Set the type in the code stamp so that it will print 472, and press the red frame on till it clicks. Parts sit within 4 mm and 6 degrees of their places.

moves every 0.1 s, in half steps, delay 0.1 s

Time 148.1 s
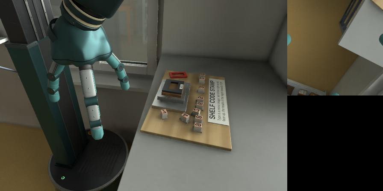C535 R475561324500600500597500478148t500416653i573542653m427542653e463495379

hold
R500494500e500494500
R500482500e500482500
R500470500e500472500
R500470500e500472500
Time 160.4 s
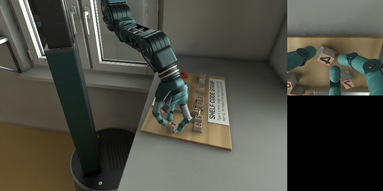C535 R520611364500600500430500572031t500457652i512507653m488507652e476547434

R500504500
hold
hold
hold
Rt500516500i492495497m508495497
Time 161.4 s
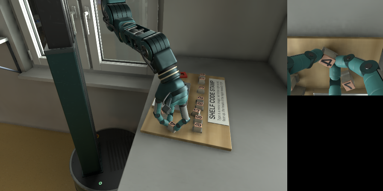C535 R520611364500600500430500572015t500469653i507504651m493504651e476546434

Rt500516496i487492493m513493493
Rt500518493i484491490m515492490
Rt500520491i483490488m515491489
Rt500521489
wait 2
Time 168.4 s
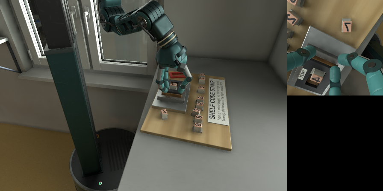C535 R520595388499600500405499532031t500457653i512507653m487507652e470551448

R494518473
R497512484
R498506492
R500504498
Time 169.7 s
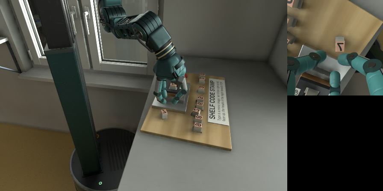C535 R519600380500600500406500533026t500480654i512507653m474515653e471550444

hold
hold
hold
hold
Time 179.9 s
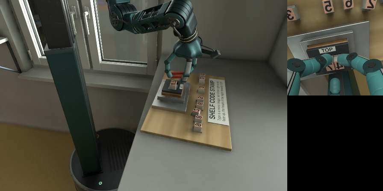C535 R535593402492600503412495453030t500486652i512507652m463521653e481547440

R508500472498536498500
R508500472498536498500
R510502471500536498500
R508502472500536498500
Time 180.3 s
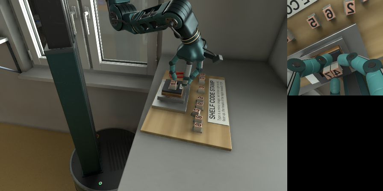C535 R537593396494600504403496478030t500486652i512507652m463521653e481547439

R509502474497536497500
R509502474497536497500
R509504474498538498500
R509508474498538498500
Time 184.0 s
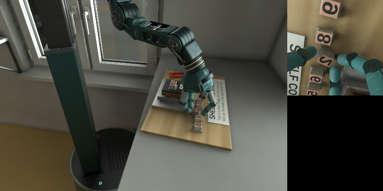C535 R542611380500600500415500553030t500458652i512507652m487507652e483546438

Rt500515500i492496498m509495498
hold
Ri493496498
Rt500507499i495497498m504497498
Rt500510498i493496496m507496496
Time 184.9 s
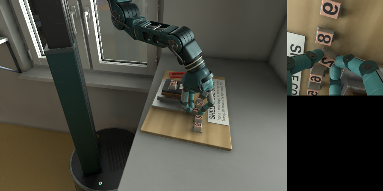C535 R542611380500600500415500553013t500470654i507504651m493504651e483546438

Rt500522490i482490487m518490487
hold
hold
R500494500t500503499i497498499m503498499
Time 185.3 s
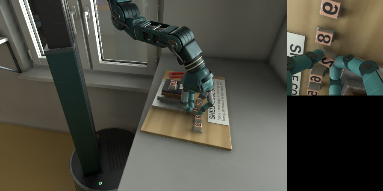C535 R542611380500600500415500553012t500470653i506504651m494504651e483546438

R500486500t500505498i495497498m505497498
R500476500498500500500t500507497i493496496m507496496
R500466502t500511496i491495495m510494495
R495454515500494502500t500515494i488493492m512493492
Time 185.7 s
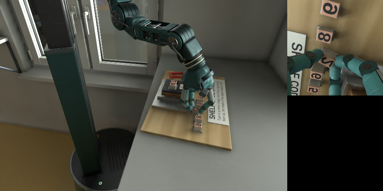C535 R542607380500600500415500553014t500469653i507504651m493504651e482547439

R488444531503488503500t500517494i487492491m514492491
R477442556503484503500
R467446577503482503500
R462458592503480505500t500504499i497498498m503498498
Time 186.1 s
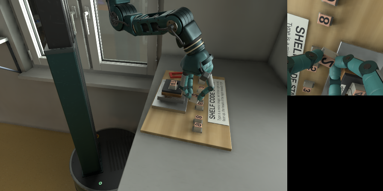C535 R539597387499600500412499547013t500470653i506504651m494504651e480548442

R463470596503480505500t500506499i495497497m505497497
R466484589503482505500t500509498i493496496m507496495
R471496574501486506500t500513497i491495495m509495493
R477506554501490506500t500516495i495497497m511494491
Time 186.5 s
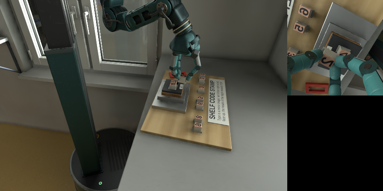C535 R532590406496600501406495534014t500469654i507504651m494504651e471552453

R483512536503492503500t500519493i494497497m513492490
R490512519502494502500
R496508509
Rt500503498i496498498m503498499
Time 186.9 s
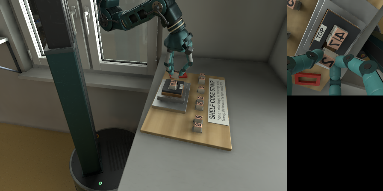C535 R528592415493600501404493528013t500470654i507504651m494504650e466553459

Rt500506497i494496496m505497499
R500500500t500508496i492495495m507496499
Rt500512495i489494493m510494497
R500502500t500515494i487493492m512493494
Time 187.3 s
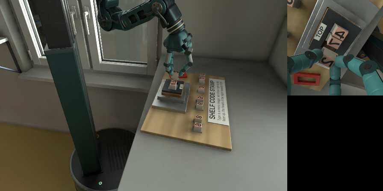C535 R528592415493600502404493528014t500469653i507504651m493504652e466553459

R498512500496500501500t500518494i485492490m514492491
R498520500494498501500
R498520498
R497516495
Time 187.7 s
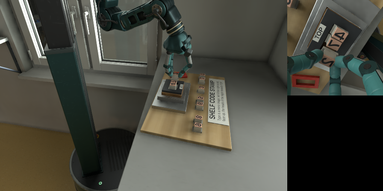C535 R527594415492600499404493527013t500470653i506504651m494503653e465553459

R496512493t500504499i497498498m503499496
R499506494t500506499i495497497m502499496
R500504498t500509498i493496496
Rt500513497i491495494m504498496
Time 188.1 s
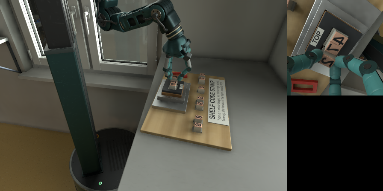C535 R527597414492600499404493527014t500469653i506504651m493504651e464553460

R500504500t500516495i489494493m504498498
R502504500t500519493i488493492m504498499
R502504500498500498500
R502502500497500495500
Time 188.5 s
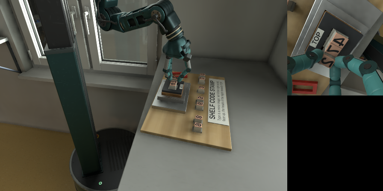C535 R527598414492600499404493527014t500470654i506503651m493504651e464553460

R500502500498500492500t500505497i496498498m506496497
R498502500498500490500t500507496i495497497m509495495
R497506503497502488500t500509495i493496496m512493493
R497508503498502490500t500513495i491495495m507496496
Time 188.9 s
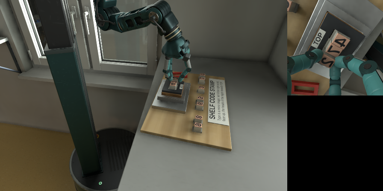C535 R527598414497600497404498527014t500469653i506504651m493504651e462553461

R498508502497500495500t500516495i493496497m504498498
R498508500t500519494i496498498m505497497
R498504500500500498500t500521494i494496496m508496495
Rt500523494i492495495m510494494
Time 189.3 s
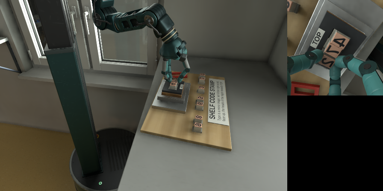C535 R527600414502600495404503528013t500470653i507504651m493504652e459553464

Rt500525492i489494493m513493492
Rt500526490i487493491m515491490
Rt500508496i497498496m504498495
R500502500t500484497i504502498m497502498
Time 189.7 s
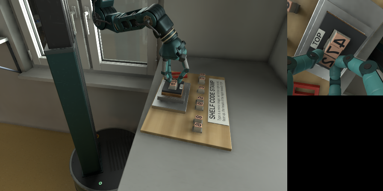C535 R527600414503600495404504528013t500471654i506504651m493504651e459553464

Rt500487496i509505499m491505499
R500500500t500485496i510506500m490506500
Rt500488499i505503502m495503502
Rt500496501i500500502m500500502
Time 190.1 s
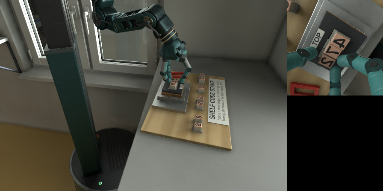C535 R527600414503600496404504528031t500458651i513507649m487507650e459553464

Rt500502502i497499502m503498502
Rt500505502
Rt500504501i498499501
hold
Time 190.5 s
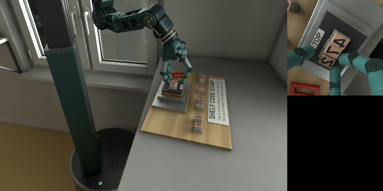C535 R527600414503600496404504528033t500455652i513507652m487507652e459553464

hold
Rt500501500
hold
Rt500511500i514508500m486508501
R498494500t500505500i520512500m480512501
R498486500t500498500i524514500m476514500
R498478500t500491500i518510500m482510500
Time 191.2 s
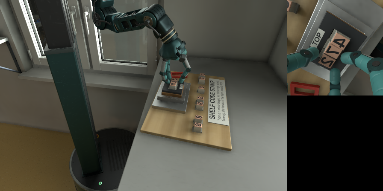C535 R527600414503600496404504528040t500464653i521512653m479512653e459553464

R501472506500498500500t500493500
R511470524500494502500
R523474550500488502500
R534490574502482502500
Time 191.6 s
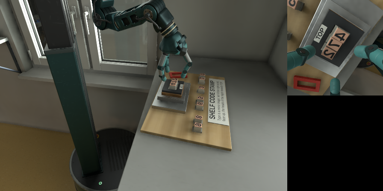C535 R527594416502600496403503526071t500456653i538522653m462522653e459553464

R542508591504478501500
R544522599505476503500
R543528595502476502500
R540530583502478502500
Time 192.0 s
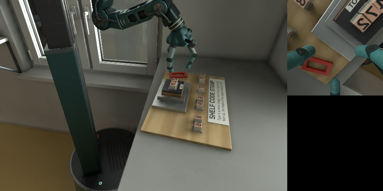C535 R536595435501600498401501511072t500455653i538522653m462522653e459553464

R533532567504482501500
R522530546504486501500
R513526530502490500500
R507516515
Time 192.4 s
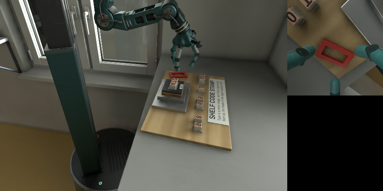C535 R543602449500600499400500497072t500455653i539522653m462522653e461553463

R504508507502498500500
R500504502502498500500
hold
hold
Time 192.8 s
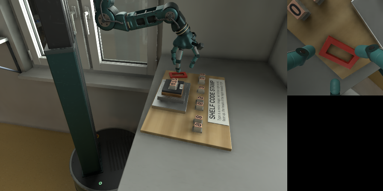C535 R544604452500600500400500494072t500455653i539522653m462522653e462553463

hold
R500508500
R502518498
R500524498500498500500
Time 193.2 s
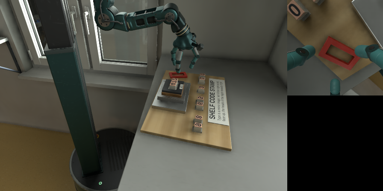C535 R544605452500600500400500494072t500455653i539522653m462522653e461553463

R500526500
R500526500
R500522500
R500518500
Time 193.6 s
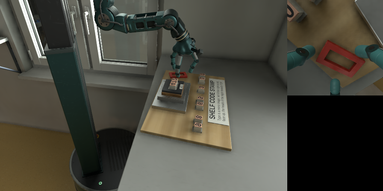C535 R544611451500600500400500493072t500455653i539522653m462522653e461553463

R500516500
R500512500
R500506500
R500504500
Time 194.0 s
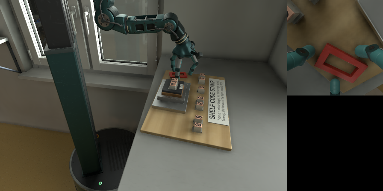C535 R544614451500600500400500493072t500455653i539522653m462522653e461553463

hold
hold
Rt500505500i496497500m505497500
hold
Rt500505500
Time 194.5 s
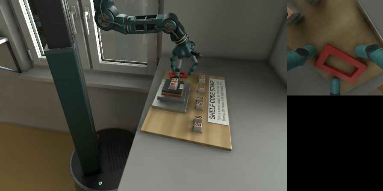C535 R544614451500600500400500493069t500457653i538522653m463522653e461553463

Rt500505500i496497500m505497500
Rt500505500i496497500m505497500
Rt500505500i495497500
Rt500505500i495497500m505497500
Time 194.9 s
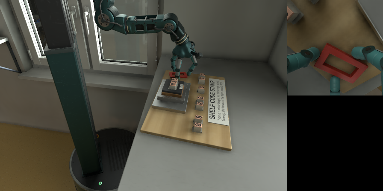C535 R544614451500600500400500493058t500464653i533519653m468519653e461553463

Rt500505500i495497500m505497500
Rt500505500i495497500
Rt500503499i497498499m504498499
Rt500504498i494496498m507496498
Rt500504498
hold
Rm506497498
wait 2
R500496500
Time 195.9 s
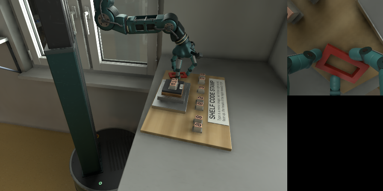C535 R544614451500600500400500493051t500467652i530517652m470517652e461553463

R500488500
R500482500
R500478500
R500472500
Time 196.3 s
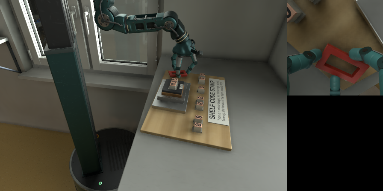C535 R544611451500600500400500493051t500467652i530517652m470517652e461553463

R500468500500498500500
R499474494499490496500
R498482490499478494500
R497486488496468493500
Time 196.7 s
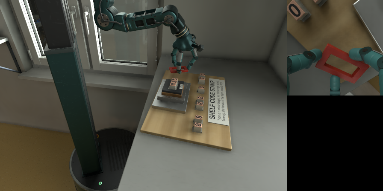C535 R543605450503600499401502485051t500467652i530517652m470517652e460553463

R497488486494464491500
R496490489494464491500
R496494491494460491500
R497496495490448492500
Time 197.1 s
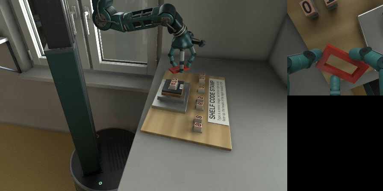C535 R543603448509600497408507462051t500467652i530517652m470517652e459553463

R497500497486436493500
R500500498482422492500
R500500498478412491500
R500500498474404491500
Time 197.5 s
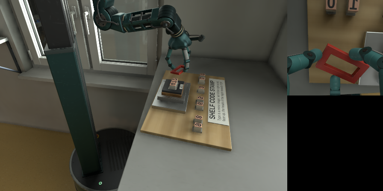C535 R543603447518598492438505422051t500467652i530517652m470517652e460553463

R500502500470400492500
R500502500465398491500
R498502500462398494500
R500502500460400494500
